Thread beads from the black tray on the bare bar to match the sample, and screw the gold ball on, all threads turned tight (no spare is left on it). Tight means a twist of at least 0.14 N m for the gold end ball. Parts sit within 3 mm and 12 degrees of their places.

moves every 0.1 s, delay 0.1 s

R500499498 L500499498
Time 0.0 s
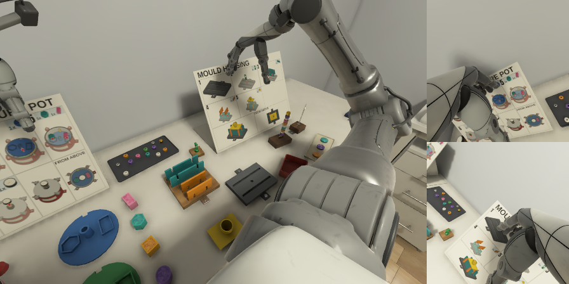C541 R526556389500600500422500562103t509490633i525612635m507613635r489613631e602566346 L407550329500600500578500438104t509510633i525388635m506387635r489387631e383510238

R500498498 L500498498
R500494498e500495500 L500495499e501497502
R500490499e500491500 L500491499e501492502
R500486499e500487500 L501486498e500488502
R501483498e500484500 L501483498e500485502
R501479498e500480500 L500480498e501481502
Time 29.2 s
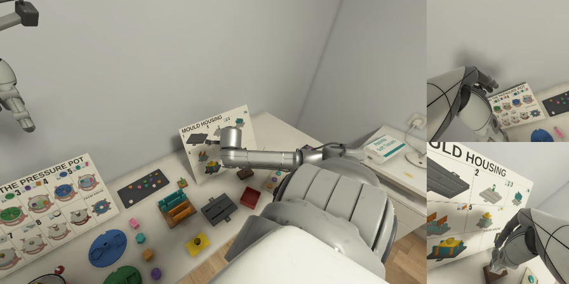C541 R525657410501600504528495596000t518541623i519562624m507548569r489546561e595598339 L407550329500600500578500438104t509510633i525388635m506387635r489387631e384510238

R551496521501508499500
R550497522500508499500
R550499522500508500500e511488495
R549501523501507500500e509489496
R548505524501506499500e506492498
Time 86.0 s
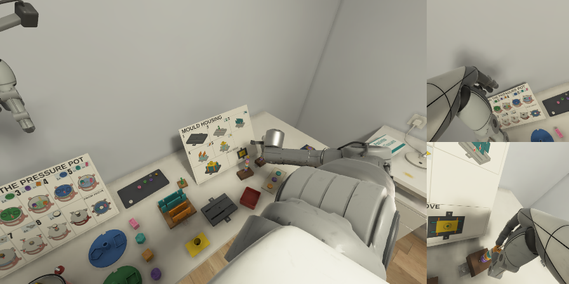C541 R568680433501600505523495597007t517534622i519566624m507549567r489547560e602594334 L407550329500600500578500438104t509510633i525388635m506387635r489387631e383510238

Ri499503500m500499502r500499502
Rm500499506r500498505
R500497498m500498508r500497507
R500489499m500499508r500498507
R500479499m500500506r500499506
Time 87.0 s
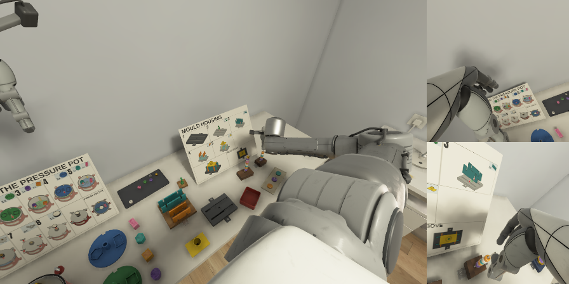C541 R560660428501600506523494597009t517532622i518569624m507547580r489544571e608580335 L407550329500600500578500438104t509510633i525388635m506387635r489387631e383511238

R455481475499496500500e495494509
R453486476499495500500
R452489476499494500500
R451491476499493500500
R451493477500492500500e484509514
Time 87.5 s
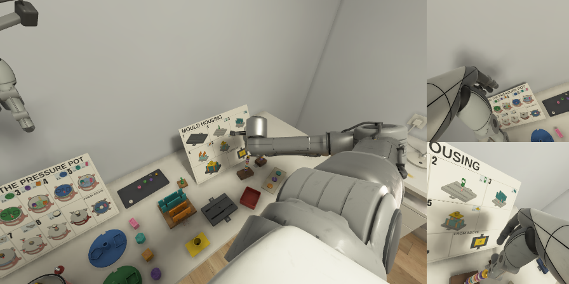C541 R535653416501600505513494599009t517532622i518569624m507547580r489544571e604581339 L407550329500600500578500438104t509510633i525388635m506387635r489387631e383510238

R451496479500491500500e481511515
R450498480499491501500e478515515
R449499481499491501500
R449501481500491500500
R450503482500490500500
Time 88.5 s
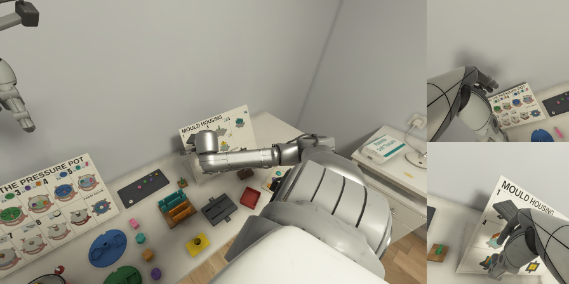C541 R481657398499600505479495598009t517532622i518569624m507547580r489544571e574603352 L408550329500600500578500438104t509510633i525388635m506387635r489387631e384510238

R450512488500490501500e461520505
R450514488500490501500
R451516490500490501500
R452517491500491501500
R452519492500492500500
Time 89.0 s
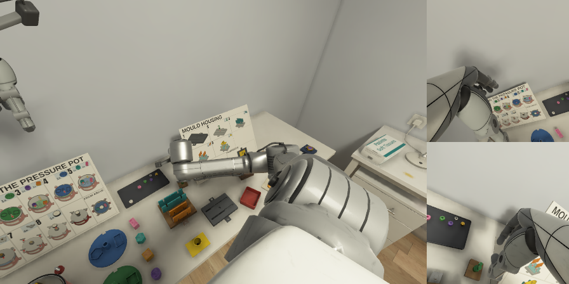C541 R451667392498600504460495591009t517532622i518569624m507547580r489544571e553613353 L408550329500600500578500438104t509510633i525388635m506387635r489387631e384510238

R452520492501492501500
R453522494501492501500e457510497
R454523495500493501500
R455524496500494501500
R456527497500494501500
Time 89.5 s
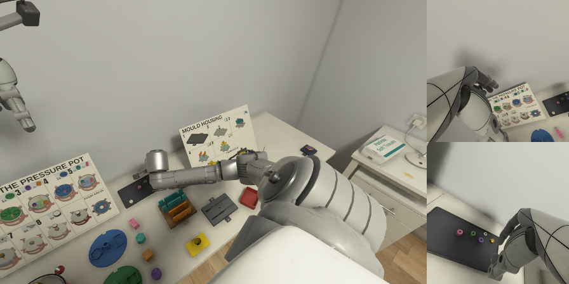C541 R428678390498600504449496586009t517532622i518569624m507547580r489544571e530619351 L408550329500600500578500438104t509510633i525388635m506387635r489387631e384510238

R459528498501496501500
R464528499501498501500
R475524499
R486517500
R495508500
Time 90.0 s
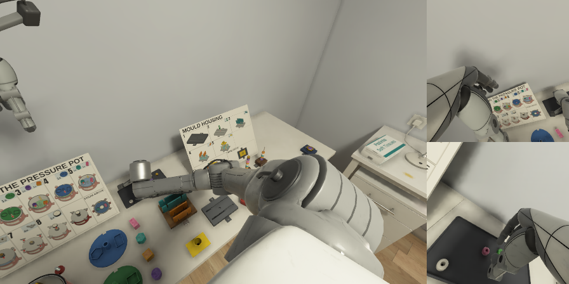C541 R411692390498600504445495583009t517532622i518569624m507547580r489544571e510622344 L408550329500600500578500438104t509510633i525388635m506387635r489387631e385510238

R501502500
hold
hold
hold
hold
R500499499
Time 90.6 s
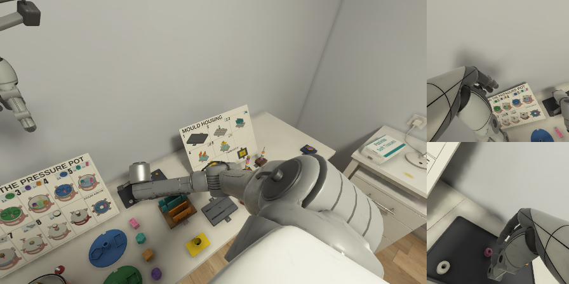C541 R411693390497600504445495583009t517532622i518569624m507547580r489544571e510622344 L408550329500600500578500438104t509510633i525388635m506387635r489387631e385510238

hold
R500499499
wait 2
R499503497500499500500
R497508496
R497510496
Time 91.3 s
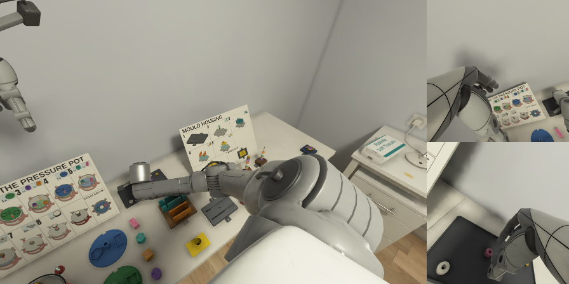C541 R410694390497600504444495583009t517532622i518569624m507547580r489544571e508623343 L408550329500600500578500438104t509510633i525388635m506387635r489387631e385510238

R499509497
R501507498e493500498
R501506499e494499499
R501503499
R500500498
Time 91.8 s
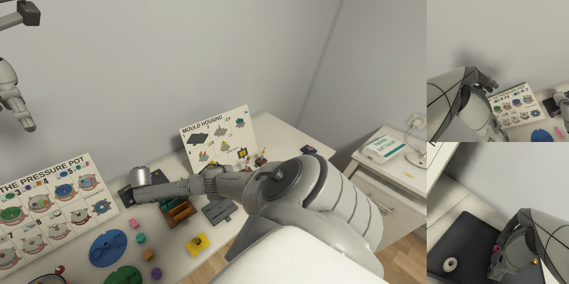C541 R409699390497600504444495583009t517532622i518569623m507547580r489544571e507623341 L408550329500600500578500438104t509510633i525388635m506387635r489387631e385510238

Rt500500501
hold
Ri500499500
Rt501503500i501495500
Rt501504500
Ri501495500
Rt500504500i500495500
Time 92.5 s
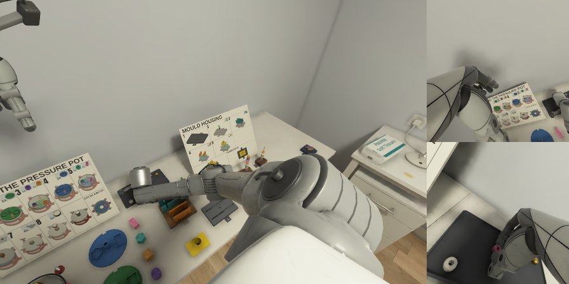C541 R409699390497600504444495583004t517536622i519565624m507547580r489544571e507623341 L408550329500600500578500438104t509510633i525388635m506387635r489387631e385510238

Rt500501500i500499500
Rt500504499i500496498m500500499r500500499
Rt500507497i501492496m500500496r500500497
R501499498t501509497i502491496
R501494498t501509497i502491496m500500496r500500497
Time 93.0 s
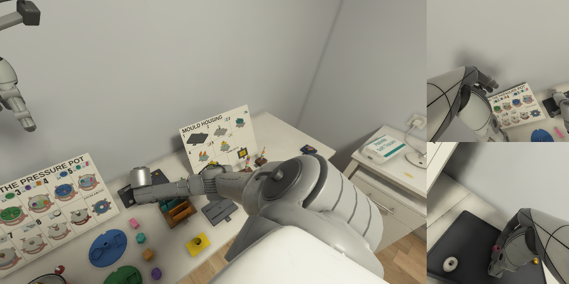C541 R410699390497600504444495583002t518537621i519564623m507547576r489544568e507623341 L408550329500600500578500438104t509510633i525388635m506387635r489387631e385510238

R502487499t500509498m500500497r500500497
R508478499t500508498m500500497r500500497
R517470498t500508497m500500497r500500497
R528465498500501500500t500508497m500500497r500501497
R538463499500502500500t500508497m500500497r500501497e541490518
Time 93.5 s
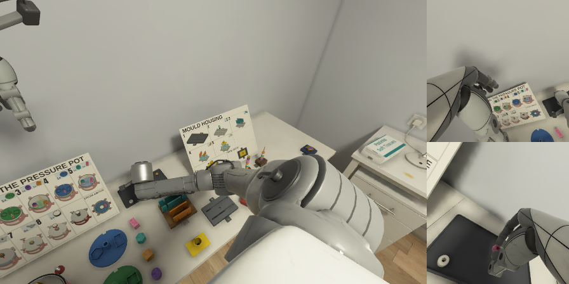C541 R416687389497600505445494583001t518537621i519564623m507547572r489544564e518622347 L408550329500600500578500438104t509510633i525388635m506387635r489387631e385510238

R544465501500503500500
R546467502499504500500t500508498m500501497r500501498
R548471502499504499500
R549473503499504499500
R551475504499505499500t501508497m500501499r499501499
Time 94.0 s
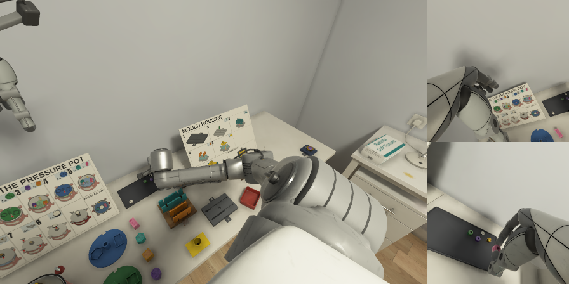C541 R441671391496600505451494587002t518537622i519564623m507548568r489545561e544616353 L408550329500600500578500438104t509510633i525388635m506387635r489387631e384510238

R552477505500506499500e543481506
R552479506500507499500e542479504
R553481508500507499500e542478502
R553483509499506499500
R554485510499507499500
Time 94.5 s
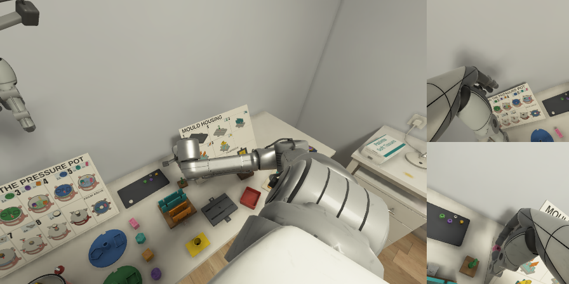C541 R469660395497600505461494592002t518537621i519564623m507549567r488546560e569604354 L408550329500600500578500438104t509510633i525388635m506387635r489387631e384510238

R554487511500507499500
R554488511500507500500
R554490512500507500500e536469492
R553491513500507499500e533468492
R553493514500507499500e530469491
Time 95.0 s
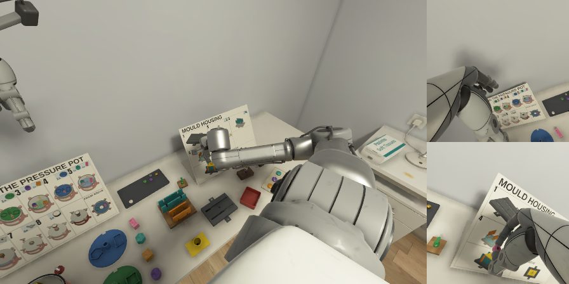C541 R498655402498600505473495596002t518537621i519564623m507549567r488546560e590589349 L408550329500600500578500438104t509510633i525388635m506387635r489387631e384510238

R553496515500507500500e528472489
R553497517501507500500e525473488
R553498517501507499500e521477488
R553500518500507499500e518481488
R552503519500506500500e515486488
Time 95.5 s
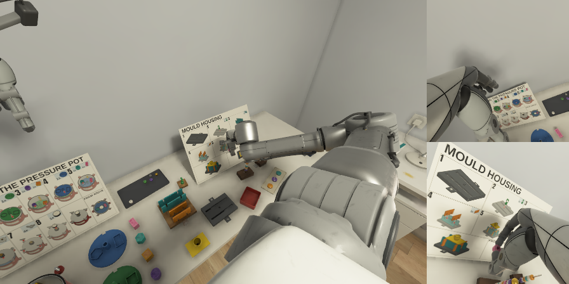C541 R527654412499600505486495599002t518537621i519564623m507549567r488546560e604574342 L407550329500600500578500438104t509510633i525388635m506387635r489387631e383510238

R551504520501505500500e513488489
R551506520501505499500
R550508521500505499500
R549509522500505500500
R547511523501504500500
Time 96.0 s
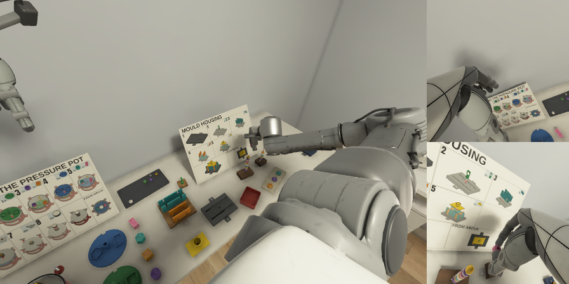C541 R554658424499600504495496600002t518537621i519564623m507549567r488546560e610569337 L407550329500600500578500438104t509510633i525388635m506387635r489387631e383510238

R542513522e498506501
R532511517501501499500
R520507511
R510503504
hold
